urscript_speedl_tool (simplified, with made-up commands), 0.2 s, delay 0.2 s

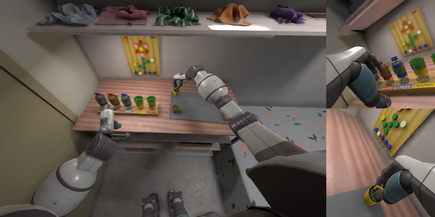R 124 652 733, -3 100 4, -65 -5 76, 0, tips 21 48 153, 34 68 155, 9 69 154. L -283 553 354, -8 83 55, 37 54 -75, 80, tips 21 -8 153, 33 -107 154, 9 -108 155. Base. Head -8 53. Camera 745, 0 80 61, 100 0 0

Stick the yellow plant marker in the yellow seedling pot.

right: speedl(in_tool([-0.001, 0.001, -0.012, 0.00, 0.00, 0.00]), a=5)
right: rq_move(255)
right: set_thumb([-0.010, -0.081, 0.034])
right: set_index([0.007, 0.037, 0.017])
right: set_middle([0.006, 0.039, 0.020])
left: speedl(in_tool([0.000, 0.000, 0.000, 0.00, 0.00, 0.00]), a=5)
left: rq_move(84)
left: set_thumb([0.000, 0.000, 0.000])
left: set_index([0.000, 0.000, 0.000])
left: set_middle([0.000, 0.000, 0.000])
set_base([0.000, 0.000, 0.00])
set_head([0.00, 0.00])
